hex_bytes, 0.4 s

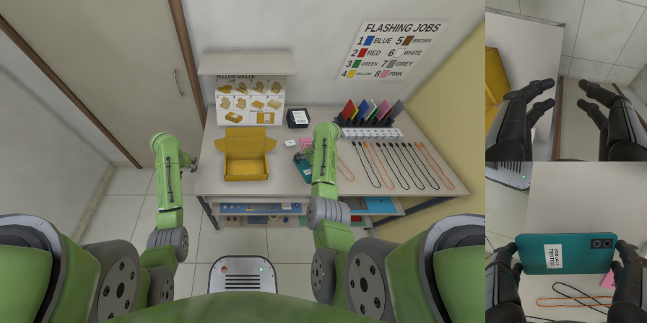R 314 722 442, 1 100 0, -33 0 94, 126, tips 18 -80 143, 18 81 142, -18 81 142, -18 -80 142. L -265 683 421, -4 97 25, -99 0 -15, 36, tips 18 26 146, 18 -26 147, -18 -26 147, -18 27 147. Base. Head 0 56. Camera 801, 0 83 56, 100 0 0

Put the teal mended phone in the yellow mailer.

CD29A566A7F57FB2B000080081380B800800800800800800800800800804812800800800800B6E800800800800800800800800800800800800800800800800800
